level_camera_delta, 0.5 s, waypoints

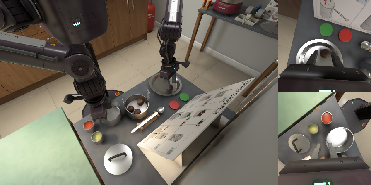R -157 501 268, 0 100 0, -20 0 98, 26. L 162 561 498, 20 96 -17, -65 0 -76, 47. Camera 612, -2 78 62, 100 3 0

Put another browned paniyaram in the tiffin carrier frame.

R500500500 L500523500500500500500
